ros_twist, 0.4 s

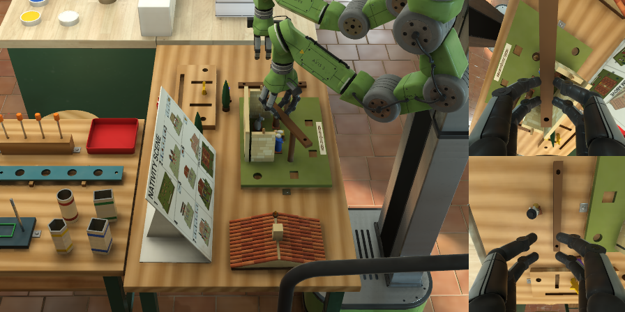R 406 -356 125, 0 0 -100, -1 100 0, 29, tips 18 -22 147, 18 23 146, -18 22 147, -18 -22 147. L 374 24 197, 0 1 -100, 88 47 1, 16, tips 18 16 146, 18 -16 145, -18 -16 145, -18 16 145. Base. Camera 517 1375 1383, -1 -70 -71, -100 1 1

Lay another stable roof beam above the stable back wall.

right_twist: {linear: {x: 0.000, y: -0.001, z: 0.000}, angular: {x: 0.00, y: 0.00, z: 0.00}}
right_gripper: {position: 0.029}
right_thumb: {thumb_x: 0.000, thumb_y: 0.000, thumb_z: 0.000}
right_index: {index_x: 0.000, index_y: 0.000, index_z: 0.000}
right_middle: {middle_x: 0.000, middle_y: 0.000, middle_z: 0.000}
right_ring: {ring_x: 0.000, ring_y: 0.000, ring_z: 0.000}
left_twist: {linear: {x: -0.072, y: -0.169, z: 0.005}, angular: {x: -0.01, y: -0.01, z: -0.81}}
left_gripper: {position: 0.001}
left_thumb: {thumb_x: 0.000, thumb_y: 0.000, thumb_z: 0.000}
left_index: {index_x: 0.000, index_y: 0.000, index_z: 0.000}
left_middle: {middle_x: 0.000, middle_y: 0.000, middle_z: 0.000}
left_ring: {ring_x: 0.000, ring_y: 0.000, ring_z: 0.000}
cmd_vel: {linear: {x: 0.000, y: 0.000}, angular: {z: 0.000}}
